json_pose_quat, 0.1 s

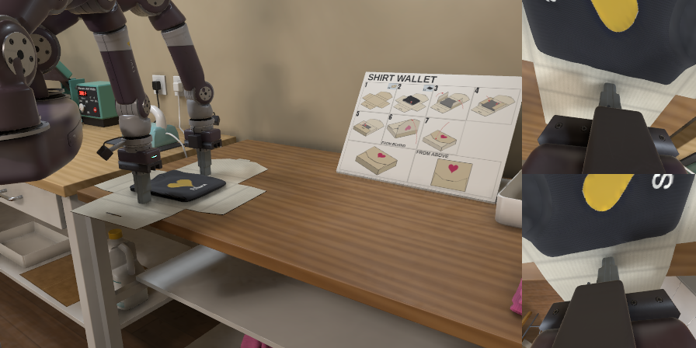R 259 167 17, 0 0 -100, 67 -74 0, 0. L 439 330 15, 0 0 -100, -68 73 0, 0. Base. Camera 235 -951 397, 26 92 -29, 96 -29 -4
{"right": {"position": [0.259, 0.167, 0.017], "rotation": [0.000, 0.932, 0.362, 0.000], "gripper": 0.000}, "left": {"position": [0.439, 0.330, 0.015], "rotation": [0.000, 0.365, -0.931, 0.001], "gripper": 0.000}, "base": [0.000, 0.000, 0.000]}

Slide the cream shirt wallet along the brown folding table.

{"right": {"position": [0.252, 0.161, 0.017], "rotation": [0.001, 0.932, 0.362, -0.002]}, "left": {"position": [0.445, 0.336, 0.015], "rotation": [-0.001, 0.364, -0.931, 0.001]}}
